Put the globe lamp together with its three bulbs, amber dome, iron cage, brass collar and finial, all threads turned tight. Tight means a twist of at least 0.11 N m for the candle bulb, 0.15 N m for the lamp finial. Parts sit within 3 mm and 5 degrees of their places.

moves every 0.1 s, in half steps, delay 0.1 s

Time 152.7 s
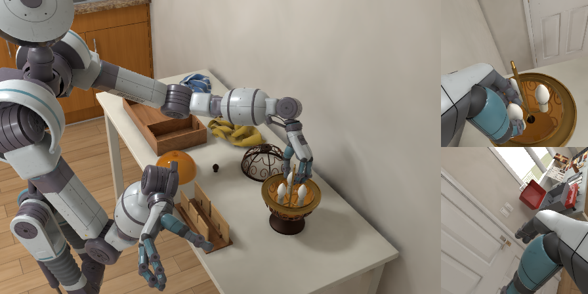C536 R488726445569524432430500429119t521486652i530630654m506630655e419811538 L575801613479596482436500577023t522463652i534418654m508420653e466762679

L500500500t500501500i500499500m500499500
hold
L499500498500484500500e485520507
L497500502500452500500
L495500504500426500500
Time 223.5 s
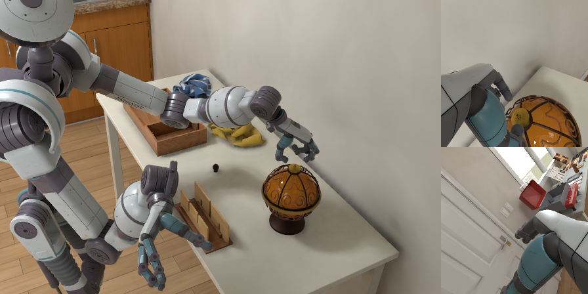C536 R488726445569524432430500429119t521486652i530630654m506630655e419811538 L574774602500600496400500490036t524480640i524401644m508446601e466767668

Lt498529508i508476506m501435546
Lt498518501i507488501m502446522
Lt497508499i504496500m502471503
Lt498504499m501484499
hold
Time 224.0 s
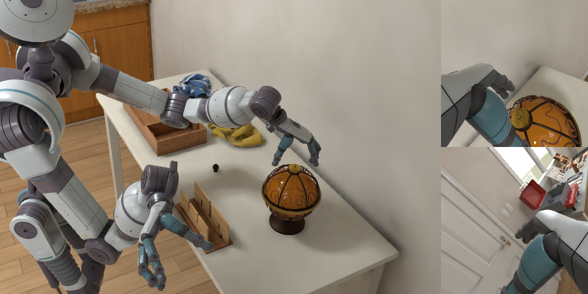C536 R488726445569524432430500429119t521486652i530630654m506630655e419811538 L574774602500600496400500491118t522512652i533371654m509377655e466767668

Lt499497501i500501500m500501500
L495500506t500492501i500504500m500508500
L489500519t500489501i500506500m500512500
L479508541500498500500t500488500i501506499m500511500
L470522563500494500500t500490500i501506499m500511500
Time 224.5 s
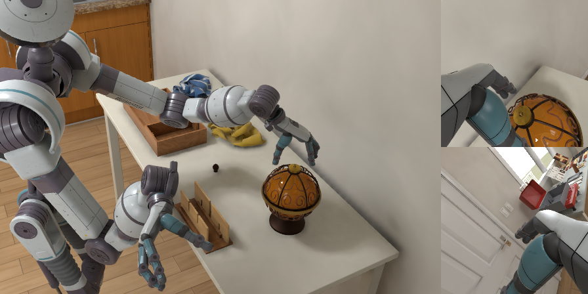C536 R488726445569524432430500429119t521486652i530630654m506630655e419811538 L573774604500600497400500490103t522504653i533379656m509381654e466767670

L461538578500492500500t500490500i501507499m500511500
L458546586500492500500t500489500i500508500m500511500e448534573
L456548590501490502500t500488500i500510500m500511500
L456550590501486502500t500489500i500511500m500511500
L453552587501484502500t500490500i500511500m500511500
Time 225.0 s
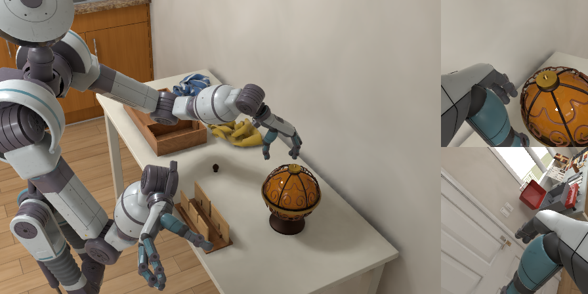C536 R488725445569524432430500428119t521486652i530630654m506630655e419811538 L562784625501600497402500483072t522487653i534392655m509398654e454775686

L451552583501482502500t500491500i500511500m500511500
L446550580501482502500t500491500i500511500m500505500
L441552578501480502500t500493500i500511500m500505500
L435554573504480502500t500499500i500502500e429522552
L430552567504478502500t500491498i499505499m500508498e428520551
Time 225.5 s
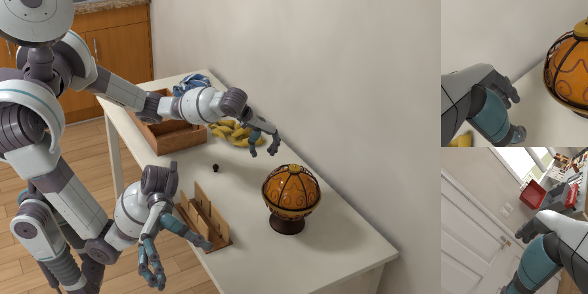C536 R488726445569524432430500428119t521486652i530630654m506630655e419811538 L548797646501600497406500467044t522474653i534409655m509410654e437784700

L425552563502478503500t499500500i500502500m500501500
L421556558501480502500t500497500i500504500m500501500
L419552552501482502500t501492499i500506499m500503500
L417550549501484502500t500501500i501500500m500498500
L414552549502486503500i500498500e416506545
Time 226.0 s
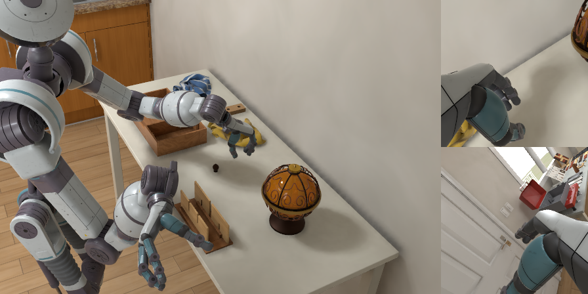C536 R488726445569524432430500428119t521486652i530630654m506630655e419811538 L528811661501600499413500451032t522468652i533414654m509415654e416790712

L415554550502488503500m500496501
L423554547501490502500
L429558542501492502500
L446552532
L468542517501498502500
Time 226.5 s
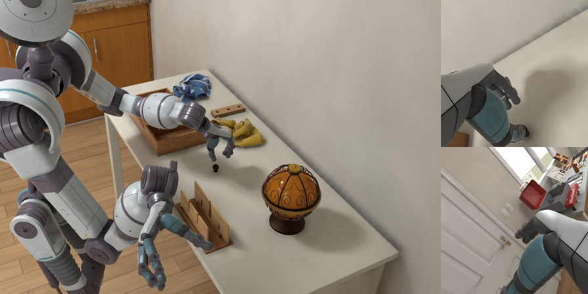C536 R488726445569524432430500428119t521486652i530630654m506630655e419811538 L507825673500600500418500443041t521473653i534411654m509411655e393791722

L486526508
hold
L500504500
hold
hold
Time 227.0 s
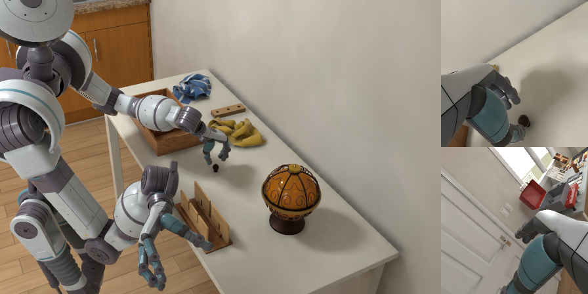C536 R488726445569524432430500429119t521486652i530630654m506630655e419811538 L505830675500600500418500443041t521473653i534411654m509411655e387791724

L500506500
L499518498e496500501
L499530498e494504499
L500538500499498498500m500501500e492506496
L500538500t500497500i500503500m500503500
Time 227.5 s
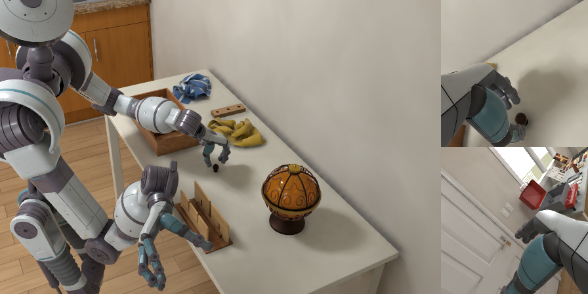C536 R488726445569524432430500429119t521486652i530630654m506630655e419811538 L504834675500600500418500443041t521473653i534411654m509411655e387791724

L502526499t500496500i500502500m500502499
L500516500t500499500i500501500m500502500
Lt500499500i500501500m500501500
Lt501495499i500503499m500503499
Lt500500501i500501500m500501500
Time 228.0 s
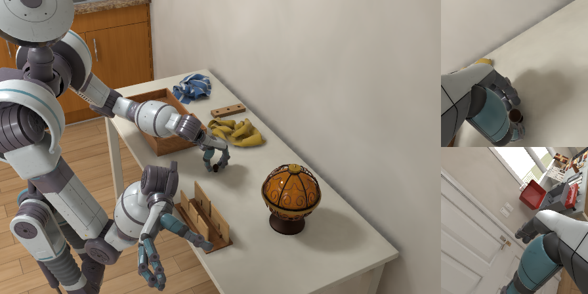C536 R488726445569524432430500429119t521486652i530630654m506630655e419811538 L504839675500600500419500442036t521470653i534413654m509414654e385792723

Lt500497500i500504500m500504500
Lt500496501i500506501m500506501
Lt500491500i500510500m500509500
Lt500496500i500505500m500505500
Lt500501500i500505500m500501500
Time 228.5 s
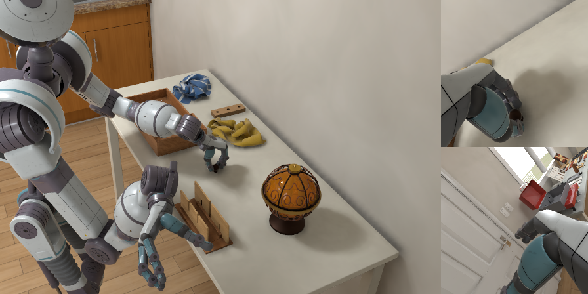C536 R488726445569524432430500429119t521486652i530630654m506630655e419811538 L504839675500600500419500442023t522464653i534420655m509420655e385792723

Lt500496499i500501500m500502499
Lt500489497i499504499m500505498
Lt501484496i499505498m500507497
Lt501486496
Lt501486496i499506498m499508497
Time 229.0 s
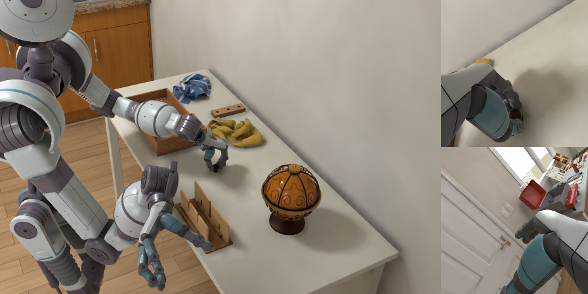C536 R488726445569524432430500429119t521486652i530630654m506630655e419811538 L504839675500600500419500442019t522462653i533424654m509421655e385792723

hold
hold
L500482497
L502462496
L513438487
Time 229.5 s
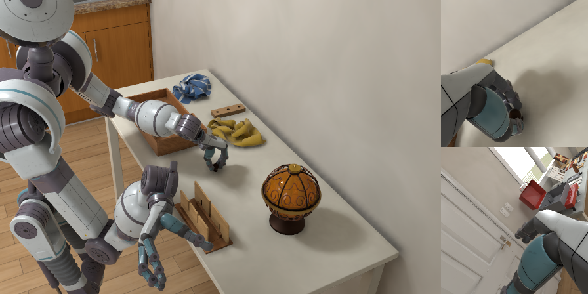C536 R488726445569524432430500429119t521486652i530630654m506630655e419811538 L504837674500600500419500442018t522462653i533424654m509422655e386792723

L522424476
L538416461
L550418446e587502463
L560424436501502502500
L566430431
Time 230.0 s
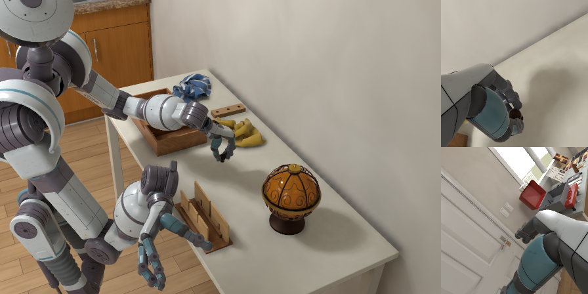C536 R488726445569524432430500429119t521486652i530630654m506630655e419811538 L513817665500600500419500442018t522462653i533424654m509422655e399793718

L566438429
L568440427
L568440427
L568440427
L568440427e591474435
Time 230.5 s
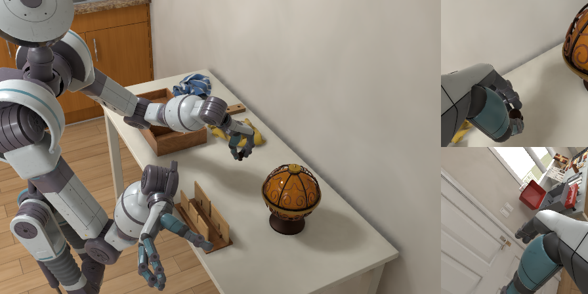C536 R488726445569524432430500429119t521486652i530630654m506630655e419811538 L531801647500600500418500442018t522462653i533424654m509422655e425792701

L568440427499502498500
L568440427
L568440427
L568440427
L568440427
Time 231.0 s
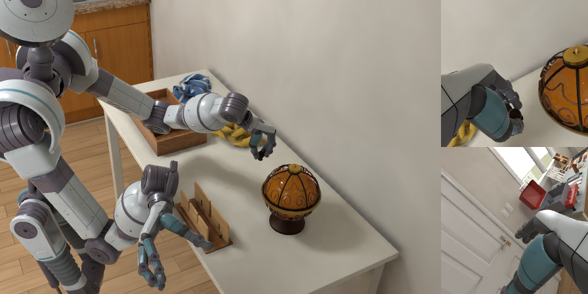C536 R488726445569524432430500429119t521486652i530630654m506630655e419811538 L548786629500600500418500443018t522462653i533424654m509422655e447784683

L567442426t500487497
L565442427500502500500e567438436
L561446432e567424459
L556450442e560418476
L541466455e544430491
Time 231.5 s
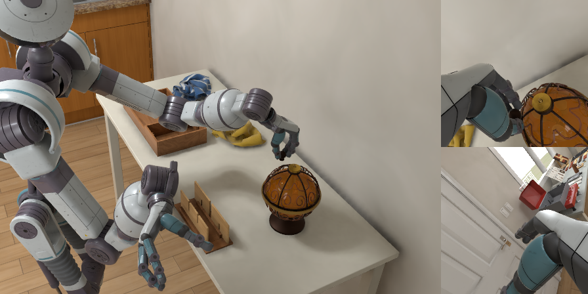C536 R488726445569524432430500429119t521486652i530630654m506630655e419811538 L565771610499600501418500443018t522462653i533424654m509422655e466769666

L528476471e530446502
L514490489e515472506
L504498499e504492505
hold
hold
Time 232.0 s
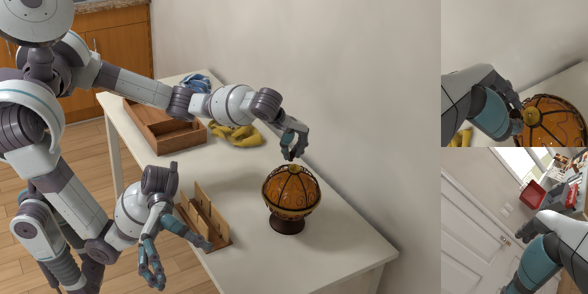C536 R488726445569524432430500429119t521486652i530630654m506630655e419811538 L571767605499600500418500443018t522462653i533424654m509422655e473757664

hold
hold
L505500491e505490496
L514500482502500499500e511482494
L517500477e514476492
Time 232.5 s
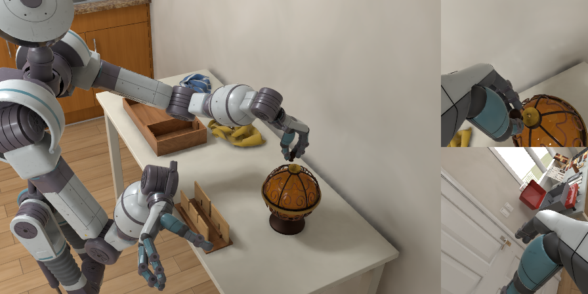C536 R488725445569524432430500429119t521486652i530630654m506630655e419811538 L571767604500600500418500443018t522462653i533424654m509422655e473756665

L515506481502500499500e512480493
L509502488e505488496
L502506496e500498500
L498512501
L498512501
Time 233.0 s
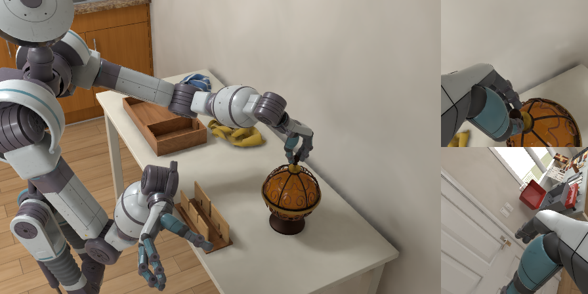C536 R488726445569524432430500429119t521486652i530630654m506630655e419811538 L574769601501600501418501443018t522462653i533424654m509422655e475752663

L500506500
hold
hold
hold
L500500500
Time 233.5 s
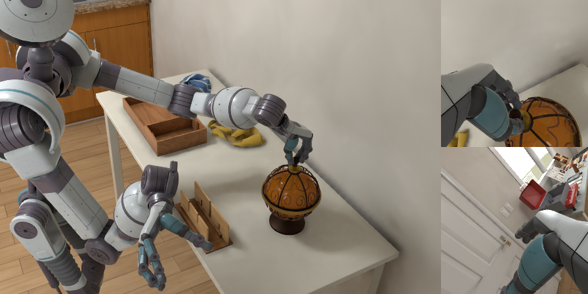C536 R488726445569524432430500429119t521486652i530630654m506630655e419811538 L574770601501600501418501443018t522462653i533424654m509422655e475753663

L500502500
L500504500
L500506500
L500506500
L500506500500508500500
L500504500500546500500
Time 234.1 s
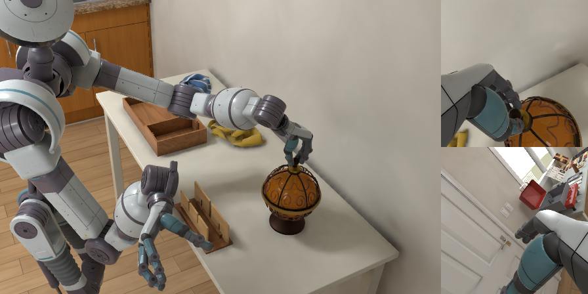C536 R488726445569524432430500429119t521486652i530630654m506630655e419811538 L574771601501600501418501443018t522462653i533424654m509421655e475754663

L500504500500590500500
L498502501499614498500e473502599
L498502501499616498500
L500500500497608500500
L500500497497598500500
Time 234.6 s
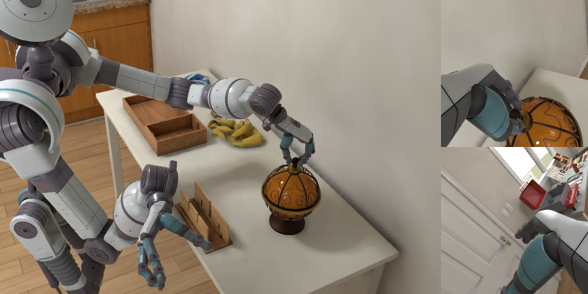C536 R487725445569524432430500428119t521486652i530630654m506630655e419811538 L574771601501600502401501512018t522462653i533424654m508421655e470754680

L500500497496594498500
L500500497496594498500
L502500496496592501500
L502498496497566500500
L502498493497532500500
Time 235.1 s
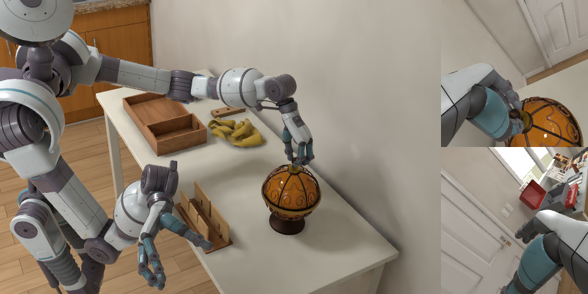C536 R488725445569524432430500429119t521486652i530630654m506630655e419811538 L573771601501600500436501577018t521462653i533425654m508422654e471749684

hold
hold
L501500494t500487497i500503499m500506498
Lt500494499i500501500m500503499
Lt500501500i500499500m500500499
Lm500499500
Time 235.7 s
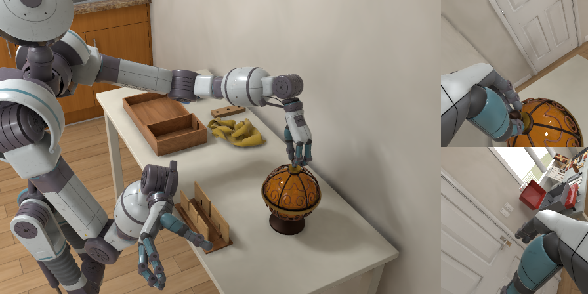C536 R488725445569524432430500429119t521486652i530630654m506630655e419811538 L574771601501600499454501589019t521464654i533426654m508423654e472747682

Li500499500
Lt500499499i500498500m500498500
Lt500500499i500497500m500497500
Lt501502499i500496500m500496500
hold
hold
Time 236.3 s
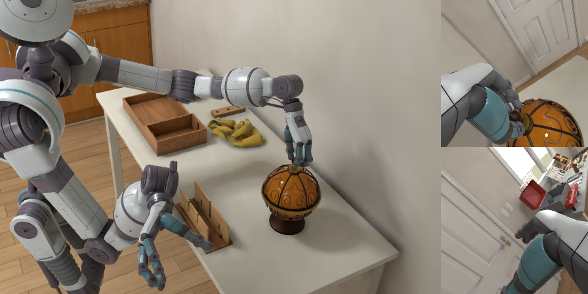C536 R488726445569524432430500429119t521486652i530630654m506630655e419811538 L574771601501600499454502589026t521468653i533422654m508419654e473748682

hold
L498500501501472502500e489530496
L500502503501434502500e475564487
L498504504501410502500t500499500i500498500e472568486
L498498504501402502500
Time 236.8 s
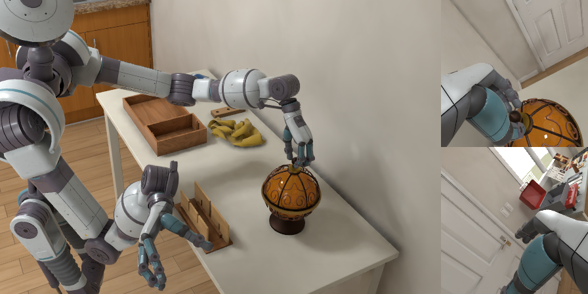C536 R488726445569524432430500429119t521486652i530630654m506630655e419811538 L574772601500600499437501578029t522469653i533421654m508418654e470753681

L500496503501400502500t500498500i500498500
L500502500501394502500m501499500
L502502499501388502500m501502500
L502502496503386500500t499496500i500503500m500505500
L502500496503396500500m500505500
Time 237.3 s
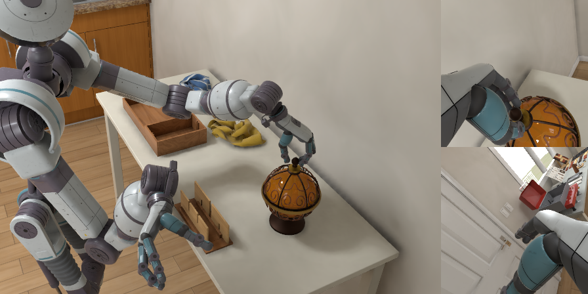C536 R488726445569524432430500429119t521486652i530630654m506630655e419811538 L573771602499600498400499498028t522467653i533418654m509418654e469761673

L499500496504436499500
L499500498504484499500t500497501i500503501m500500499
L498502501504544499500t500498500i500500501m500503499e493500543
L498504504502588499500t501492498i500503499m500507498
L498502507500610500500t501487496i499505498m500509497
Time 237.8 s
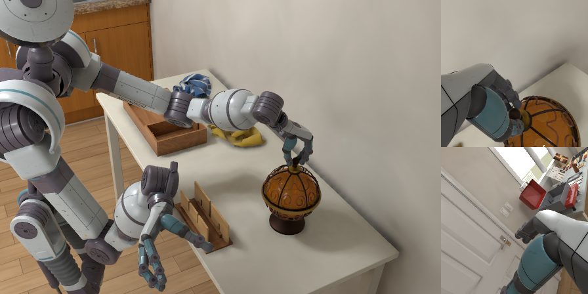C536 R488726445569524432430500429119t521486652i530630654m506630655e419811538 L574771601500600500407500463021t521463653i533422655m509420655e471761664

L498500504497612500500t501488496
L500498503497608500500t500488497i499508498m499509498
L500498503497602500500t499487497
L500498503497600500500t499487496m499509497
L500498503497600500500t499488496m500508497
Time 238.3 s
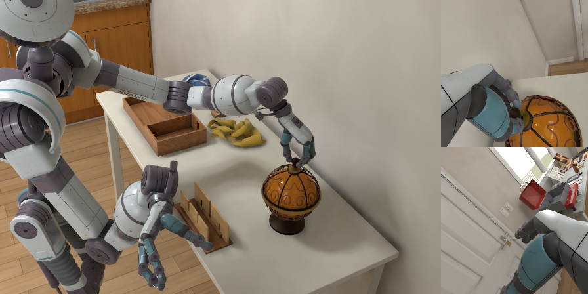C536 R488726445569524432430500429119t521486652i530630654m506630655e419811538 L574772602500600501411499546018t523461653i534422654m509422655e468758679

L500498503497578500500t500494498i499503499m500504498e524456494
L498498501498540501500t501500500i500499500m501500500
L498498501t501500500m500499500
Lt500501500i500499500m500499500
Li500499500m500499500
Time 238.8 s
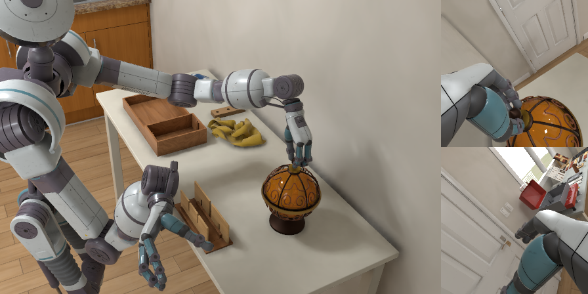C536 R488726445569524432430500429119t521486652i530630654m506630655e419811538 L574772602500600501455499589020t523462653i534421655m509421655e472751679

Lt500501500i500499500m500499500
Lt500503500i500497500m500497500
hold
Li500499500
Lt499501500m500499500
L500500500500480500500t499501500e490522497
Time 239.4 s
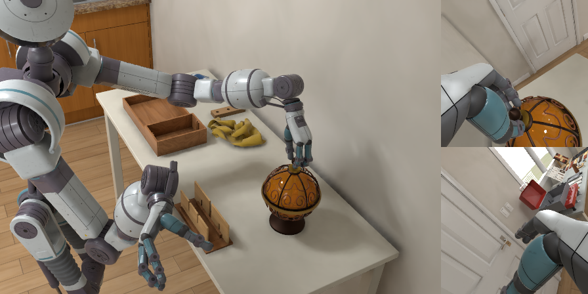C536 R488726445569524432430500429119t521486652i530630654m506630655e419811538 L574772602500600501454499589027t523465653i534417655m509417655e472751679

L500500500500442500500m500500499e477546500
L499500498500414500500i500499500
L499496498500402500500
L499496498500400500500
L499500496500396500500
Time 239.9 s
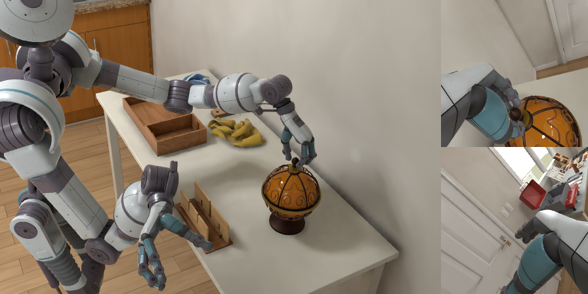C536 R488725445569524432430500429119t521486652i530630654m506630655e419811538 L573771602499600500416499555028t522466653i534417655m509417654e468759679

L501502494502392499500i500502500m500501500
L502502493503388500500t500496500i500505500m500504500
L501500494503390500500i500505500
L501498494503426500500i500504500m500504500
L500500497504474499500t499500500i499502500m501500500
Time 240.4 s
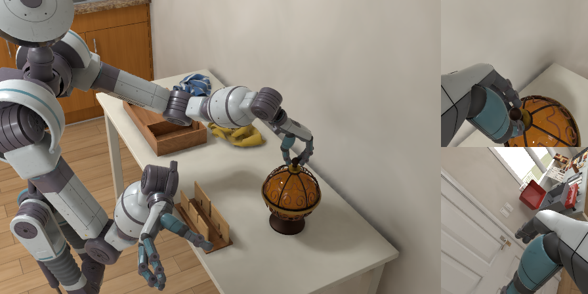C536 R488726445569524432430500429119t521486652i530630654m506630655e419811538 L574771601499600498407499464023t522464653i534420655m509420654e470762663

L500502503504534499500t500494498i499504498m500503498
L498502504502582499500t501488496i499507497m500506497e485504575
L498502507500606500500t501487496m500507497
L496500505499612498500t501487496i499507498m500507498
L498498504499610498500t500488497
